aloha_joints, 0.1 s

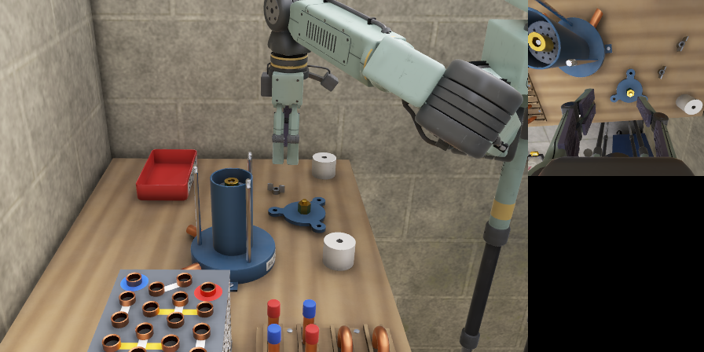R joints -71 111 66 121 -120 -98 -56, 586 26 172, 0 0 -100, -1 -100 0, 68. Torso joints 618. Base. Camera 563 933 568, 6 -89 -45, -100 -7 0
[-1.245, 1.931, 1.160, 2.116, -2.092, -1.704, -0.972, 0.57, 0.618, 0.000, 0.000, 0.000]

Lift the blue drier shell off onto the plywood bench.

[-1.241, 1.957, 1.147, 1.932, -2.091, -1.800, -0.822, 0.73, 0.618, 0.000, 0.000, 0.000]
